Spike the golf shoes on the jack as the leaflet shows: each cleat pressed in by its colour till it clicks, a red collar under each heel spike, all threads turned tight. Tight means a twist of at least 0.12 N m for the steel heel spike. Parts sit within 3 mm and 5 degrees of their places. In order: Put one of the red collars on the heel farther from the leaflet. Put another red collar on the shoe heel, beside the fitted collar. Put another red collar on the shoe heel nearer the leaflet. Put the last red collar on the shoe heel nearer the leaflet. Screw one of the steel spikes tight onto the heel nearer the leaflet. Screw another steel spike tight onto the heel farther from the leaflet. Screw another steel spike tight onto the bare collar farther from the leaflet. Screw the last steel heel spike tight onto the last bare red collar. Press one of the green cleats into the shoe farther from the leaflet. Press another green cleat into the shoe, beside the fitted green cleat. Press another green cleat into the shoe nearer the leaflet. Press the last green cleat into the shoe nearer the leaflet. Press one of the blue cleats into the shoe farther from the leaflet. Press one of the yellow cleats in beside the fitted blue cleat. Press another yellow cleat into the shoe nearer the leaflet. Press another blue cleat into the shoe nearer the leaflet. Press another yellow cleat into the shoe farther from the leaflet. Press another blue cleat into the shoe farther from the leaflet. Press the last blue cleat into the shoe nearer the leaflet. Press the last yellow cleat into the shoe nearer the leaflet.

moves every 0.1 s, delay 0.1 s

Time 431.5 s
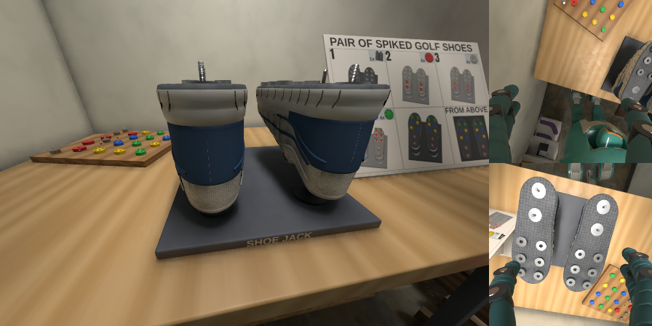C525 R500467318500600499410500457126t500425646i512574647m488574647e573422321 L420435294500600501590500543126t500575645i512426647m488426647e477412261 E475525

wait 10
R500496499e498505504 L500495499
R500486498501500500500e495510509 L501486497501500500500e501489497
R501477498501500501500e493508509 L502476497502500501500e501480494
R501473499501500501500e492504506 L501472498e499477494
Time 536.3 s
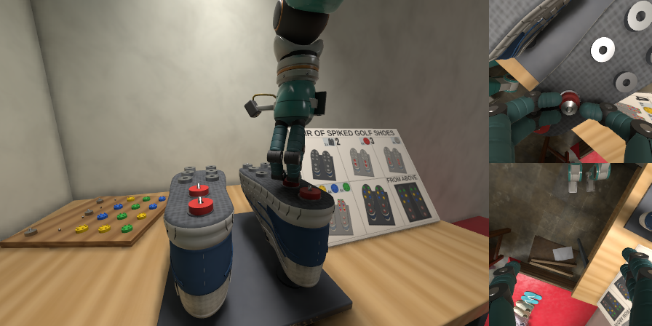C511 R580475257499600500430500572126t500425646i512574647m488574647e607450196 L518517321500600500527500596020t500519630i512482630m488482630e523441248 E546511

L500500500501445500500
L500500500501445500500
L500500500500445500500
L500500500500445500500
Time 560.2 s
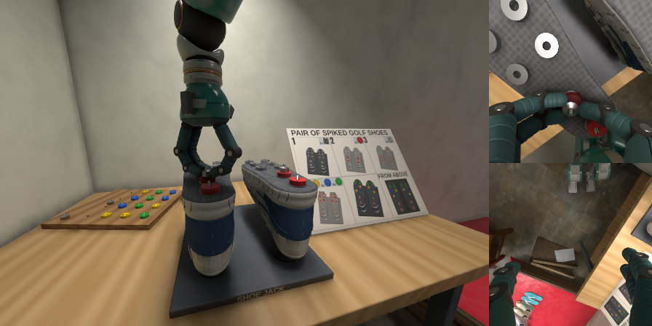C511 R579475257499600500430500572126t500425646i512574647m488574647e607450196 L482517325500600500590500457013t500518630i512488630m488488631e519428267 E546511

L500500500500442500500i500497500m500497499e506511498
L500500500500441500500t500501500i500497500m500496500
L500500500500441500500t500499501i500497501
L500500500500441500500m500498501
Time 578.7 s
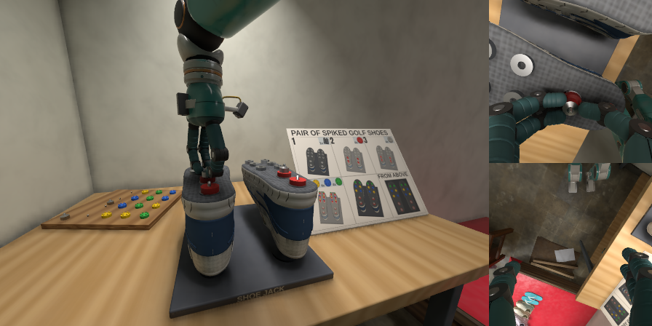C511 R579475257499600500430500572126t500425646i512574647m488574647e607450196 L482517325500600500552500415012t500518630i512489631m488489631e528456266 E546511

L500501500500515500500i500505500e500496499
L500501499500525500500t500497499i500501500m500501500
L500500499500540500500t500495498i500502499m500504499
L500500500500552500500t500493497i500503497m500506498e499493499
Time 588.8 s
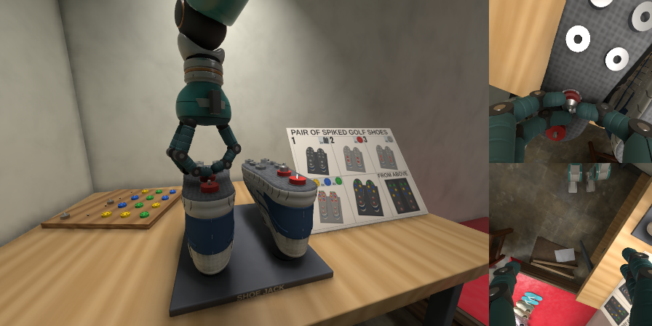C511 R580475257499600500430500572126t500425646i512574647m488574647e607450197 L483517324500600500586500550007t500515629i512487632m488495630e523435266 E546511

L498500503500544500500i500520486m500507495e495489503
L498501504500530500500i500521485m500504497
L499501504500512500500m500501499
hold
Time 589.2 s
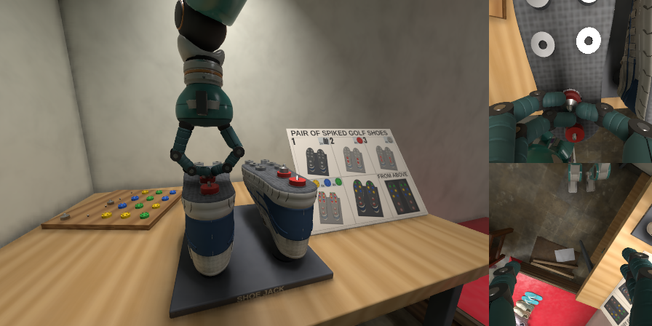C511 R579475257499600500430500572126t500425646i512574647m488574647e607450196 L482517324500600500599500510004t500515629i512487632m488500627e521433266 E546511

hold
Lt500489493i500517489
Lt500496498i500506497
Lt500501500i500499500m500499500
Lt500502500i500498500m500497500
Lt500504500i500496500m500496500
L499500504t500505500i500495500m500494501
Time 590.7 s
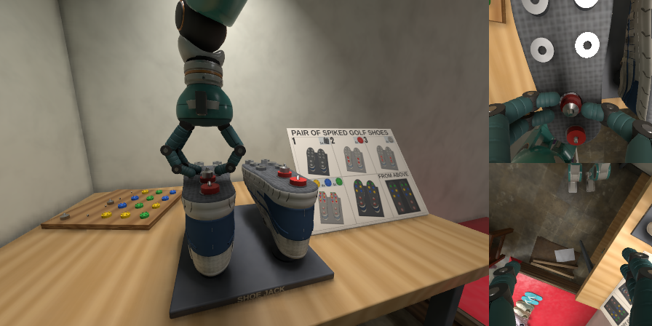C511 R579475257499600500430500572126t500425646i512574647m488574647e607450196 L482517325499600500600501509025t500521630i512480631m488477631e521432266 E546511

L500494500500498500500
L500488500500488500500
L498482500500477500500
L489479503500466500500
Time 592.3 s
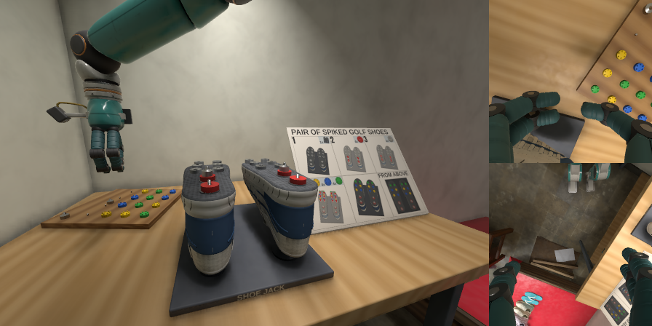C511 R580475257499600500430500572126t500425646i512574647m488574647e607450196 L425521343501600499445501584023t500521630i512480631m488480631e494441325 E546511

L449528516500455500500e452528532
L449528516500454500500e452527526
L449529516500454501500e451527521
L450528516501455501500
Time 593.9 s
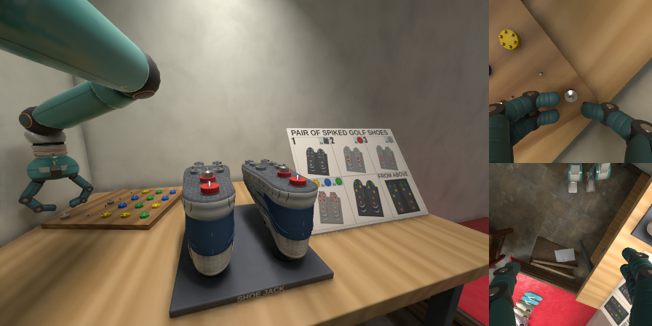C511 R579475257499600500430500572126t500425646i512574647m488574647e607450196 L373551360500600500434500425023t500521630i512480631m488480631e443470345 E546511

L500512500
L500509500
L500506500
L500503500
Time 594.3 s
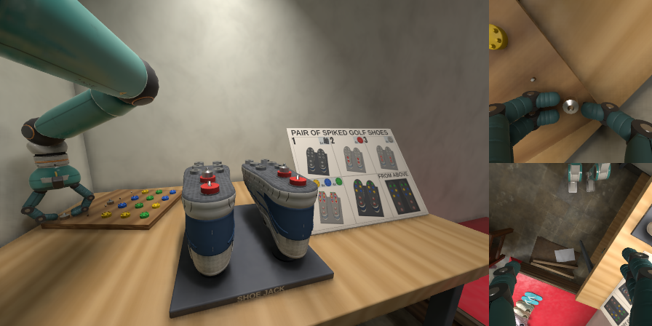C511 R579475257499600500430500572126t500425646i512574647m488574647e607450196 L373557360500600500434500425023t500521630i512480631m488480631e442473345 E546511

hold
Lm500501500
hold
Lt500497500i500504500m500505500
Lt500496500i500505500m500505500
Lt500496500i500505500m500505500
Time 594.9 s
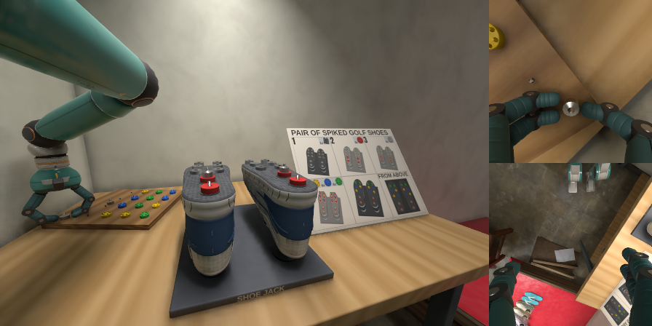C511 R579475257499600500430500572126t500425646i512574647m488574647e607450196 L373558359500600500434500425022t500520630i512481631m488481631e442473345 E546511

Lt500496500i500505500m500505500
Lt500497500i500505500m500505500
Lt500497500i500505500m500505500
Lt500501499i500501499m500501499
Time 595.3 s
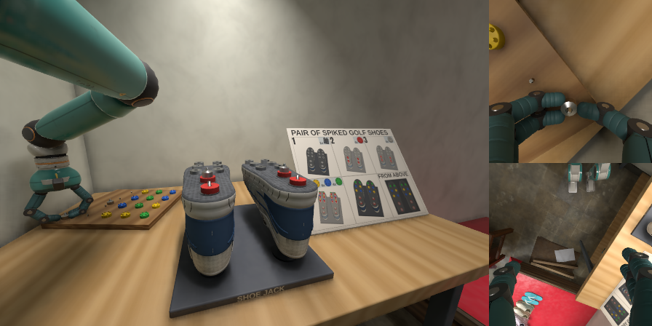C511 R579475257499600500430500572126t500425646i512574647m488574647e607450196 L373558359500600500434500425012t500516630i512487631m488487631e442473345 E546511

Lt500498498i500501499m500501499
L500500500t500497497i500502498m500502498
L500496500
L500491500t500496498i500503498m500503498
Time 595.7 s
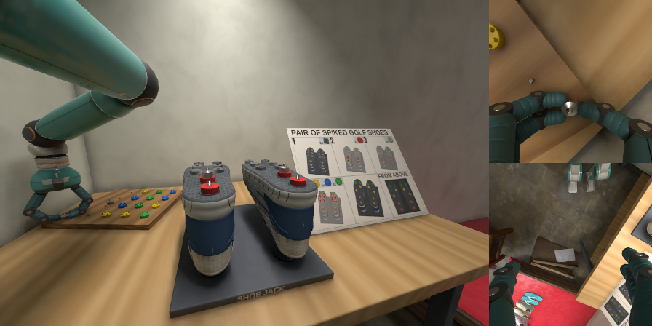C511 R579475257499600500430500572126t500425646i512574647m488574647e607450196 L373557359500600500434500425011t500516629i512487631m488488631e442473345 E546511

L502485499500498500500m500503499
L506481498500495500500t500497499
L516479494500492500500
L527478489500490500500
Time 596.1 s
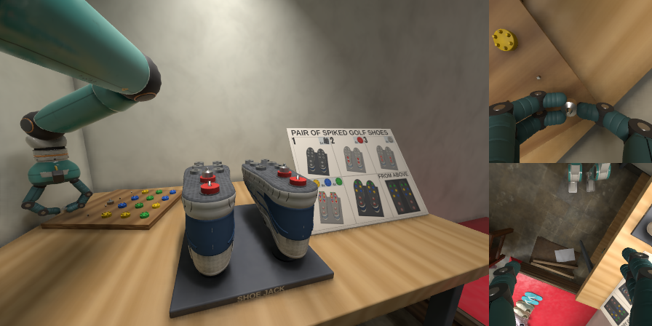C511 R579475257499600500430500572126t500425646i512574647m488574647e607450196 L374552359500600500436500423010t500515628i512488630m488488630e444470345 E546511

L540476484500489500500
L549473480500489500500
L552472478500490500500
L552472478499490500500
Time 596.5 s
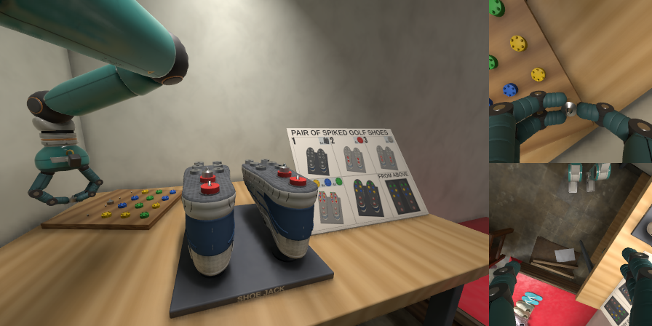C511 R579475257499600500430500572126t500425646i512574647m488574647e607450196 L390541352500600501449500414010t500515629i512488630m488488631e462461344 E546511

L552472478499489499500
L552472478499489499500
L552472478499489500500
L552472479499490500500
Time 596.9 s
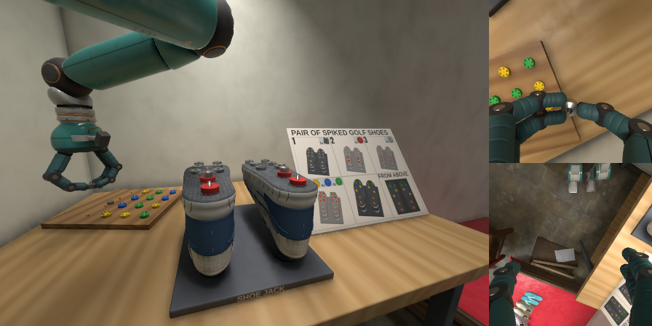C511 R579475257499600500430500572126t500425646i512574647m488574647e607450196 L416527341500600501466500406010t500515629i512488630m488488631e492450330 E546511

L552472478499490499500
L552472478499489499500
L552472478499489500500e543487441
L552473478499490500500
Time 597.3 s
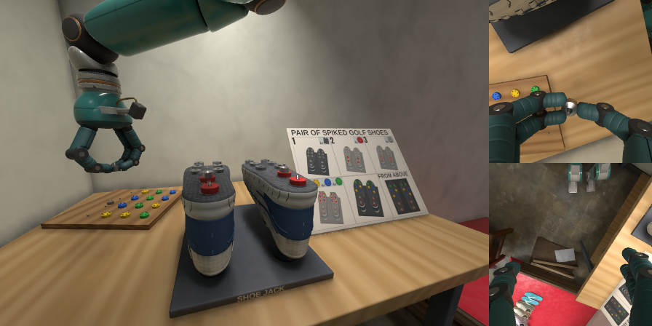C511 R579475257499600500430500572126t500425646i512574647m488574647e607450196 L439515332500600501481501402010t500515629i512488630m488488631e513444307 E546511

L554478477499490500500
L556485476499489499500
L557492476499489499500e523519428
L555497477499490500500e515522429
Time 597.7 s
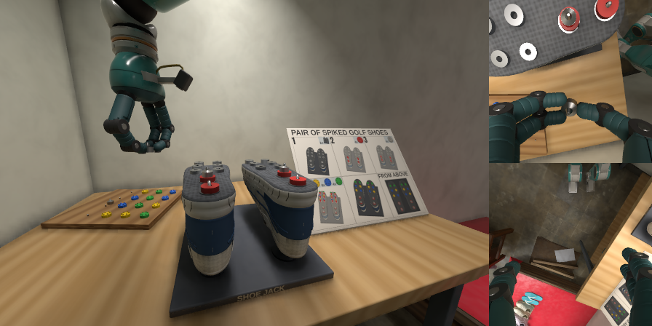C511 R579475257499600500430500572126t500425646i512574647m488574647e607450196 L463506322500600501498501400010t500515629i512488630m488488631e526449275 E546511

L542501482499491500500t500498500i500504498m500504498e507517446
L529502488499493499500e496485460
L522502492499494499500e488460466
L519503493500494499500e487463471
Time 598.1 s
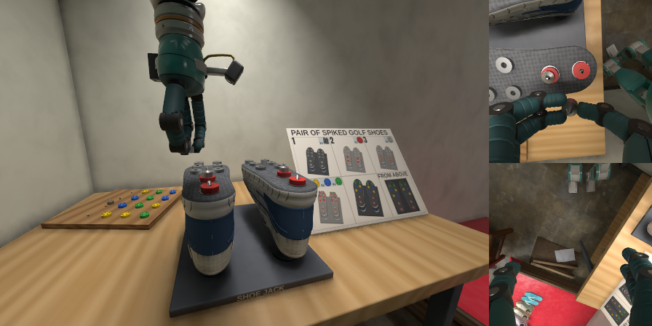C511 R580475257499600500430500572126t500425646i512574647m488574647e607450196 L479506315499600500509500400010t500516629i512488630m488489630e527450258 E546511

L516507493500494500500e490477479
L512506496500496500500e494487486
Le497494496
hold
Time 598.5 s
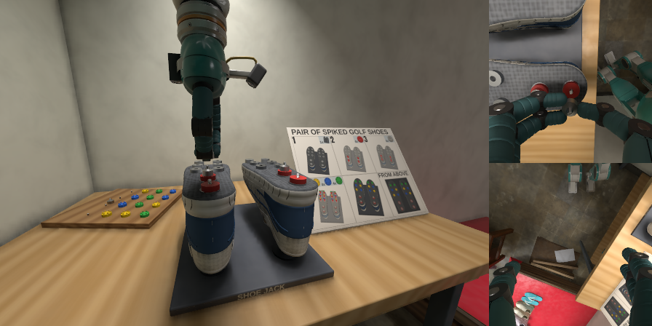C511 R580475257499600500430500572126t500425646i512574647m488574647e607450197 L486508312500600500517500401010t500516629i512488630m488489630e523438248 E546511

L499501500
hold
L500506500
L500515499e502505503
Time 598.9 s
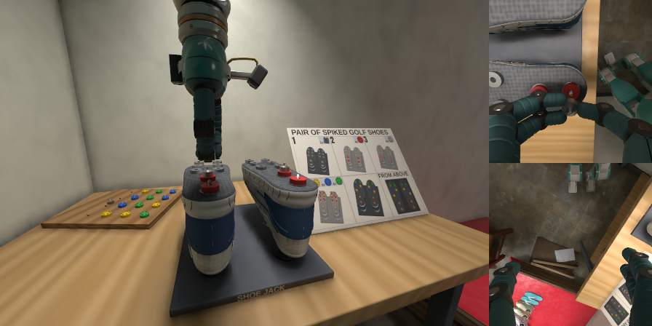C511 R580475257499600500430500572126t500425646i512574647m488574647e607450196 L486508313500600500517500401010t500516629i512488630m488489630e522438248 E546511

L500518499e503506502
L500513500e502505503
L500509500e502504502
L500506500e501503502
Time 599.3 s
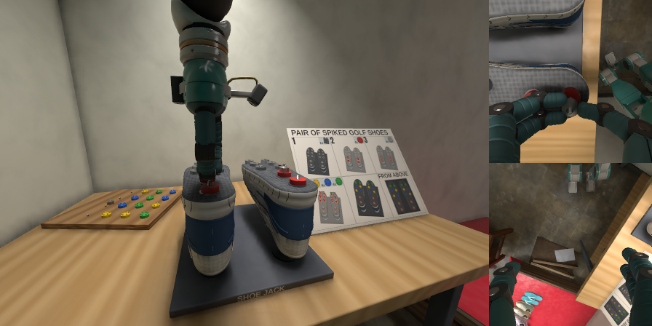C511 R579475257499600500430500572126t500425646i512574647m488574647e607450196 L486515312500600500517500401010t500516629i512488630m488489630e524441250 E546511

L500505500e501503502
L500504500e500501502
L500503500
L500502500i500502499m500502499
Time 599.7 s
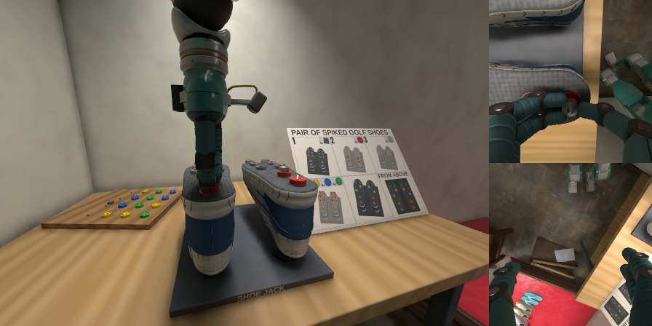C511 R579475257499600500430500572126t500425646i512574647m488574647e607450196 L486517312500600500517500401011t500516630i512488630m488489630e524441250 E546511

hold
hold
L500501500500511500500t500495498i500503499m500503499
L500501500500525500500t500493497i500504499m500504498
L501502500500539500500e497493502
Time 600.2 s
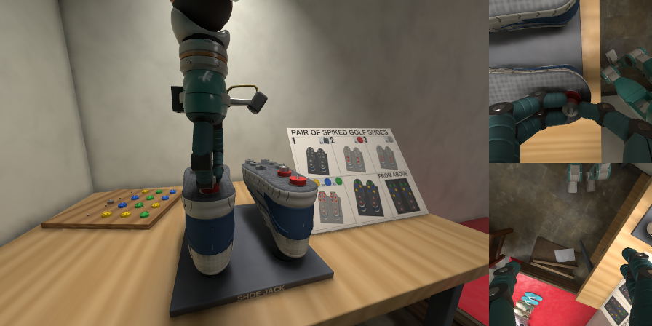C511 R580475257499600500430500572126t500425646i512574647m488574647e607450196 L486517312500600500506500400010t500516630i512488630m488489630e524441250 E546511

L500502500499549500500i500505498
L501501500499554500500
L501501501500556500500e496491503
L501501500500556500500t500494497i500504499
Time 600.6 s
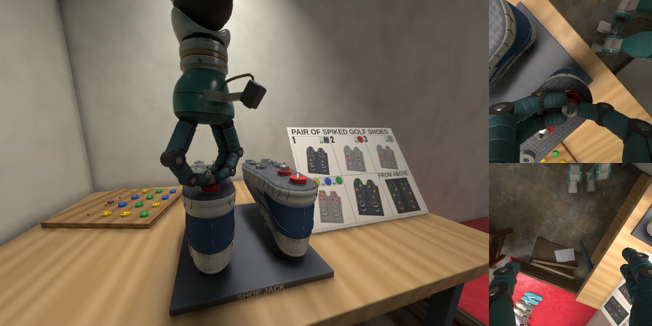C511 R580474257499600500430500572126t500425646i512574647m488574647e607450196 L486517312500600500438500422009t500515630i512489630m488489629e523438250 E546511

L501501500500556500500e496490502
L501501500499556500500
L500501500499556500500e497491503
L500501500500556500500e496490502
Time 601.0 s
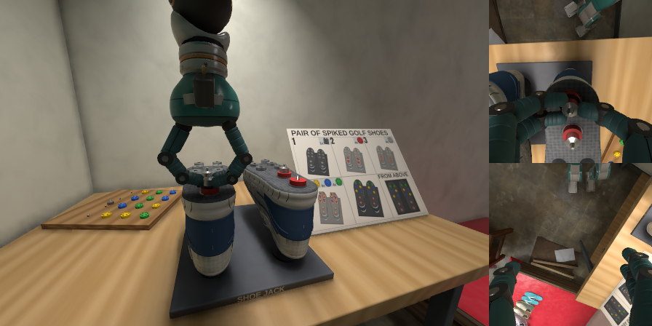C511 R580475257499600500430500572126t500425646i512574647m488574647e607450196 L486517312500600500400500494009t500515630i512489630m488489629e521434251 E546511

L500501500500556501500
L501501500500556500500e495489502
L501501500500555500500
L500500500500555500500e494487502
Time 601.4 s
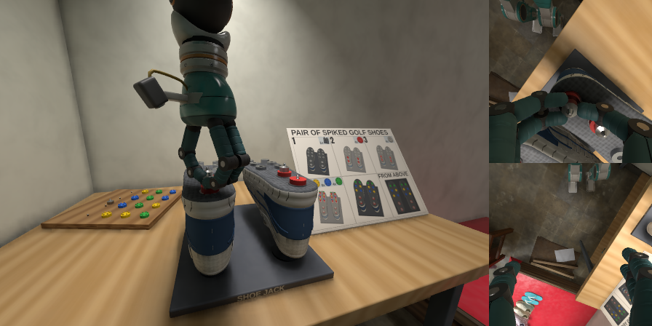C511 R579475257499600500430500572126t500425646i512574647m488574647e607450196 L486517312500600500436500577008t500515629i512489630m488490629e519429252 E546511

L500501500500555501500e499498500
L500501500500555500500
L501501500499555500500
L500501500499555500500e503505500
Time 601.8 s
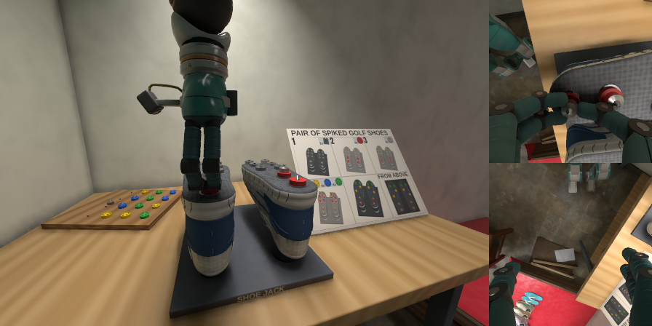C511 R580475257499600500430500572126t500425646i512574647m488574647e607450196 L486518313500600500504500600008t500515629i512489630m488490629e518427253 E546511

L500501500500556500500
L500500500500555500500
L499500500500555500500e500500500
L499501500500555500500
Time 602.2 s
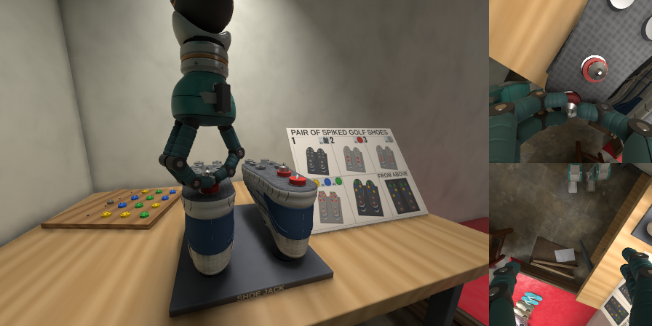C511 R579475257499600500430500572126t500425646i512574647m488574647e607450196 L486517312500600500576500565008t500515629i512489630m488490629e518427253 E546511

L499501500500555500500
L499500500500555500500e501502499
L499500501500555500500
L499501501500555500500
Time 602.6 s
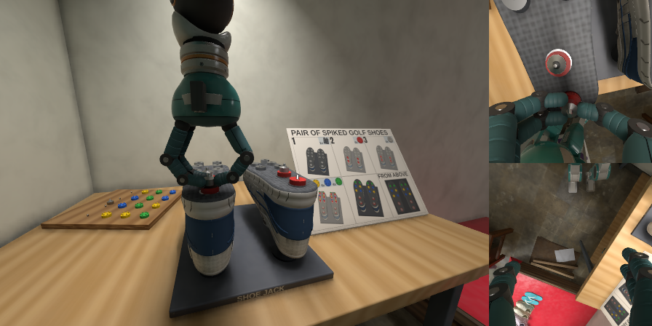C511 R580475257499600500430500572126t500425646i512574647m488574647e607450196 L486517312500600500599500487008t500515629i512489630m488490629e518427252 E546511

L499500501500551499500t500494497i500504498m500503500
L499500501500532500500
L499501501500512500500
hold
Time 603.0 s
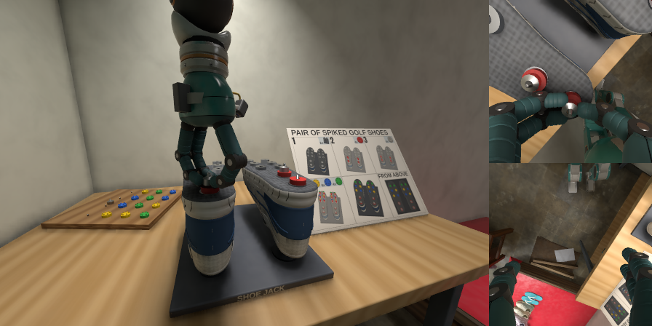C511 R579475257499600500430500572126t500425646i512574647m488574647e607450196 L486517312500600500575500433008t500515629i512489630m488490630e517425253 E546511

hold
L500498501t500496497i500503498m500502499
L500496501500497500500t500498499i500501500m500501500
L499496501500492500500t500501500i500499500m500499500
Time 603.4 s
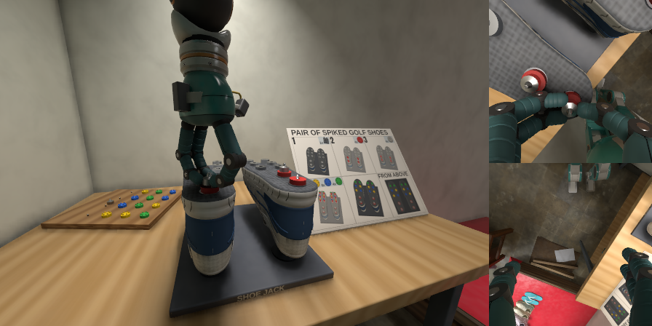C511 R580475257499600500430500572126t500425646i512574647m488574647e607450196 L486517312500600500574500433009t500515629i512489630m488490630e516424253 E546511

L500495501500485500500t500502500i500498500m500498500
L500494501500467500500t500503499i500497499m500497499
L499494501501450500500t500503499i500496498m500497498
L499496500500442500500i500497499m500497498
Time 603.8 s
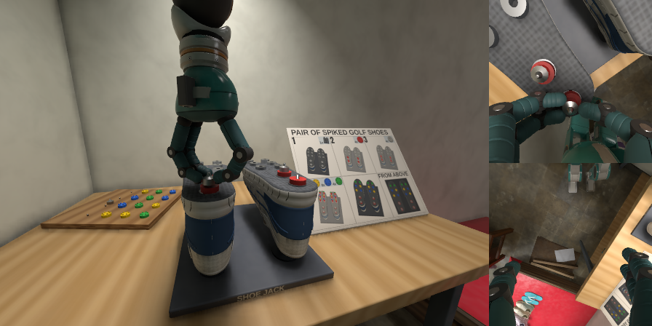C511 R579475257499600500430500572126t500425646i512574647m488574647e607450196 L486515312500600500597500475015t500519629i512486630m488487630e518427251 E546511

L500500500500441500500t500501500i500497500m500496500
L501501500500441500500t500499501e505511498
L500500500500441500500i500498501
L500500500500441500500t500499500
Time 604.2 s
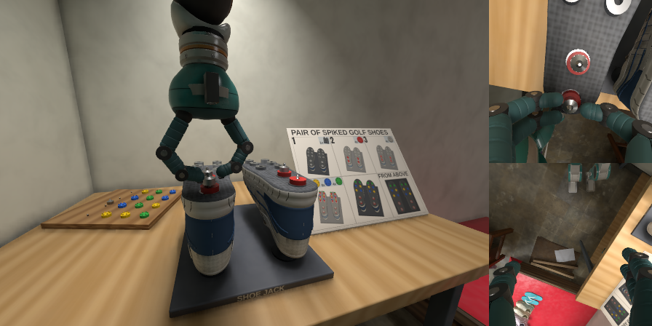C511 R580475257499600500430500572126t500425646i512574647m488574647e607450196 L486515312500600500586500550019t500519630i512484630m488483630e520432250 E546511

L500500500500441500500
L500500500500441500500e505511498
L500500500500441500500
L500500500500441500500e503509500
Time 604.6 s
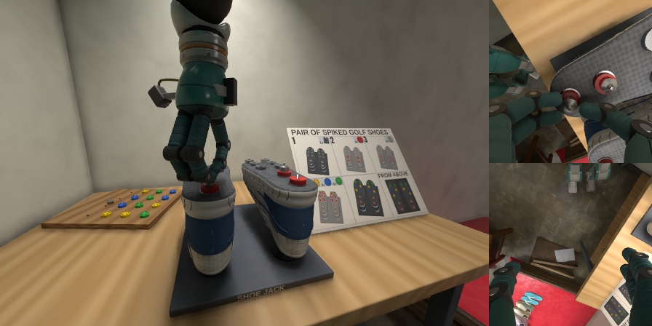C511 R580475257499600500430500572126t500425646i512574647m488574647e607450196 L486515313500600500515500599019t500519629i512483631m488483630e522437250 E546511

L500500500500441500500
L500500500500441500500e502505499
L500501500500441500500e501501499
L500500500500441500500e499497501
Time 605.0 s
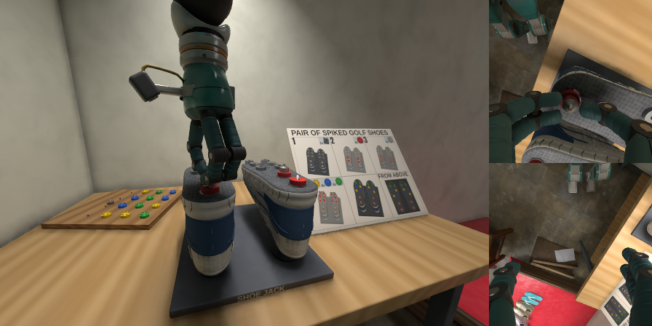C511 R579475257499600500430500572126t500425646i512574647m488574647e607450196 L486515312500600500432500574019t500519629i512483631m488483630e524441249 E546511

L500501500500441500500e500499500
L500499500500441500500e500498499
L500501499500441500500e500501500
L500500500500441500500e501501499
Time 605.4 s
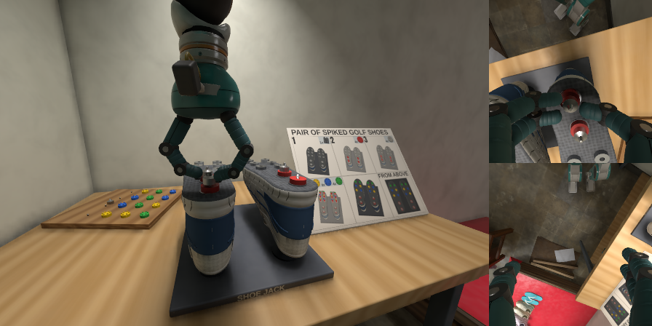C511 R580475257499600500430500572126t500425646i512574647m488574647e607450196 L486515312500600500400500494019t500519629i512483631m488483630e524440250 E546511

L500500500500441500500e500501501
L500500501500441500500e500500502
L500500500500441500500e500499500
L500501500500441500500e500499500
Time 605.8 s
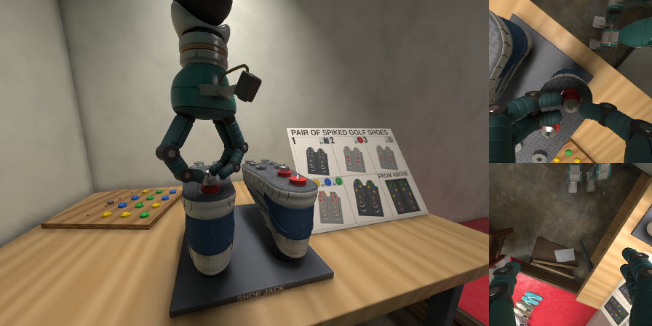C511 R580475257499600500430500572126t500425646i512574647m488574647e607450196 L486515312500600500442500418019t500519629i512483631m488483630e524441250 E546511

L500502500500441500500e500500501
L500503500500441500500e501501500
L500504500500445501500e501503500
L500502500500465500500e501502500
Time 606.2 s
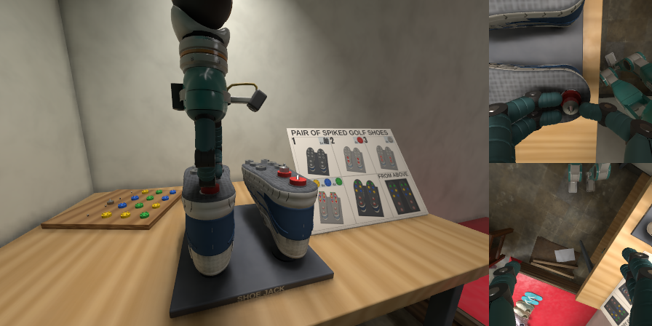C511 R580475257499600500430500572126t500425646i512574647m488574647e607450196 L486516312500600500527500404019t500519629i512483631m488483630e524441250 E546511

hold
L499501500500498500500
L500500500
hold
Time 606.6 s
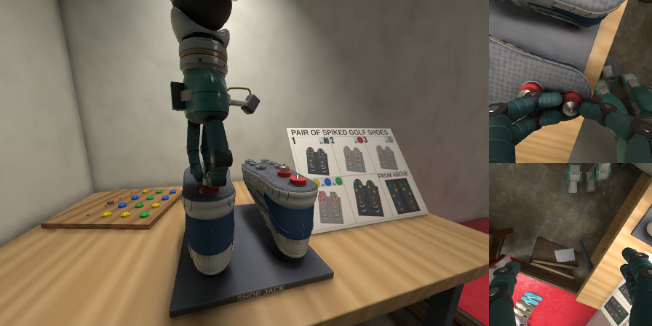C511 R579475257499600500430500572126t500425646i512574647m488574647e607450196 L486516312500600500546500411019t500519629i512483631m488483630e524441250 E546511

Lt500496500i500504500m500504500
Lt500495500i500505500
L500500500500501500500t500498500i500505500m500505500
Lt500501500i500505500m500505500
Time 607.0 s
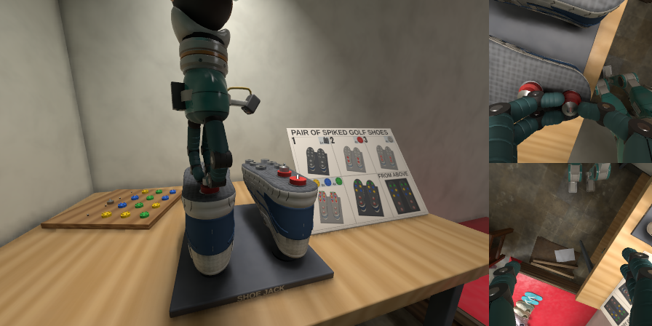C511 R579475257499600500430500572126t500425646i512574647m488574647e607450196 L486516312500600500546500411013t500516630i512486631m488486630e524442250 E546511

L500500501500502500500i500505500
L500500501500504500500t500500499i500500499m500499500
L500500500500507500500t500496498i500501499m500500499
L500500500500515500500t500494497i500501498m500502498e498494501
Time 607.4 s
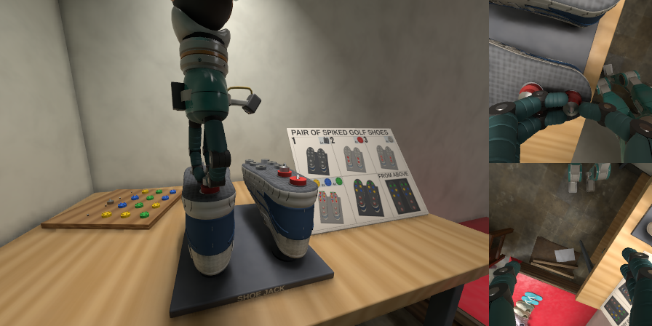C511 R580475257499600500430500572126t500425646i512574647m488574647e607450196 L486516312500600500542500409012t500518630i512489631m488488631e524441250 E546511

L500500500500525500500i500502499
L500500500500540500500t500495498i500504499m500504499
L500500500500552500500e497491500
L500500500500557500500t500495498i500504498m500504498
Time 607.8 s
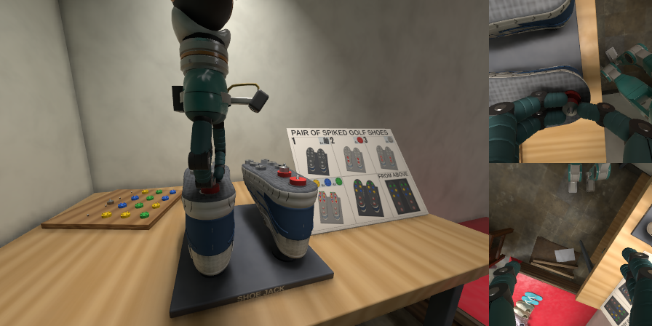C511 R580475257499600500430500572126t500425646i512574647m488574647e607450196 L486517312500600500495500400011t500516629i512489631m488488630e523440250 E546511

L500500500499558500500t500494498i500504498m500505498e496489503
L500501501500558500500t500494497i500505497m500505497
L500501501500558500500e496490502
L500500501500558500500
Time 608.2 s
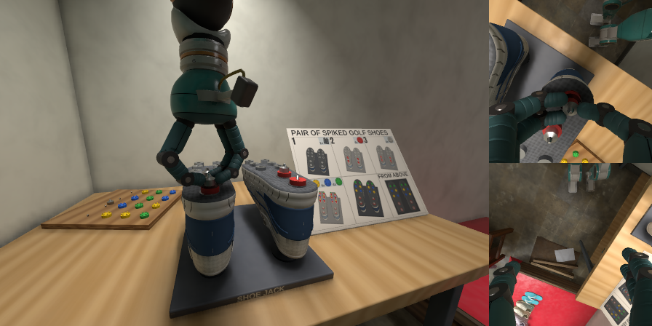C511 R580475257499600500430500572126t500425646i512574647m488574647e607450196 L486517312500600500414500449010t500516629i512489631m488488630e521434251 E546511

L500500501499558500500e495488504
L500500501500558500500
L500500501500558500500e493486503
L500500501500559500500
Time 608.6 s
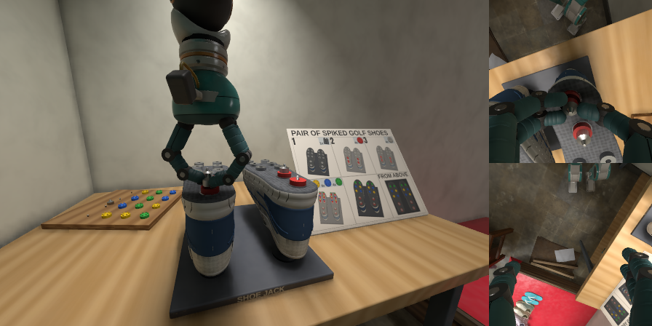C511 R579475257499600500430500572126t500425646i512574647m488574647e607450196 L486517312500600500403500523010t500516629i512488631m488488630e520431251 E546511

L500500501500558500500
L500500501500558500500e500499500
L500500501500558500500
L500500501500558500500e501502501
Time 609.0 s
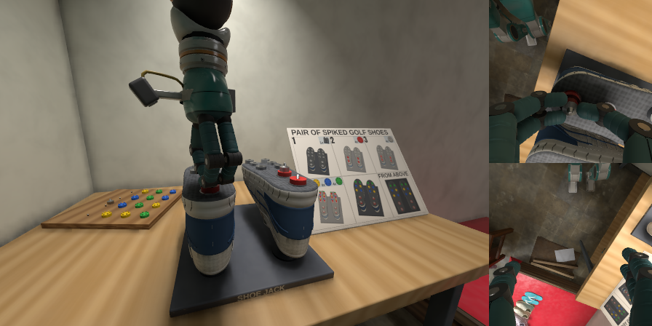C511 R579475257499600500430500572126t500425646i512574647m488574647e607450196 L486517312500600500456500590010t500515629i512488631m488488631e518427252 E546511

L500501501500558500500
L500500500500559500500e499498499
L500500500500558500500e502504498
L500500500500558500500
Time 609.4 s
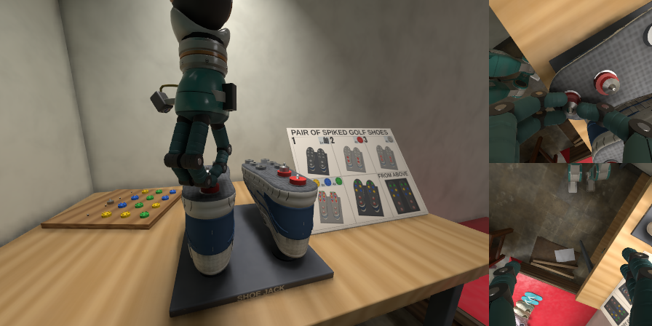C511 R580475257499600500430500572126t500425646i512574647m488574647e607450196 L486516312500600500541500591010t500515629i512488631m488488630e517426253 E546511

L500500500500558500500e500501501
L500500500500558500500e501502499
L500500500500558500500
L500500500500558500500t500495499i500506497m500507497e501502499
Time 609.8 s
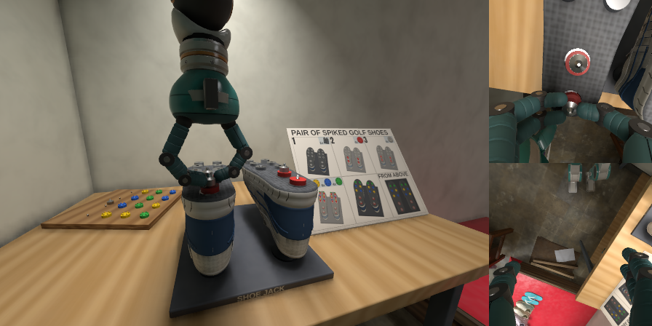C511 R580475257499600500430500572126t500425646i512574647m488574647e607450196 L486517312500600500596500527010t500515629i512488631m488488630e518427252 E546511

L500500500500558500500
L500500500500559500500
L500501500500555500500
L500501501500534500500
